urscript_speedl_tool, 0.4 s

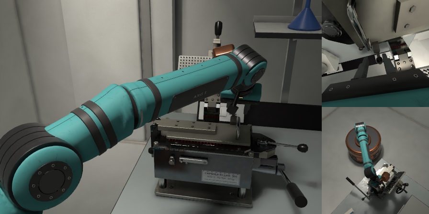R 231 430 923, 9 82 57, -97 -5 22, 40. Camera 1435, -1 41 91, 100 2 0

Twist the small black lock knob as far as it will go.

speedl(in_tool([-0.006, 0.027, -0.029, 0.00, 0.01, -0.01]), a=5)
rq_move(164)
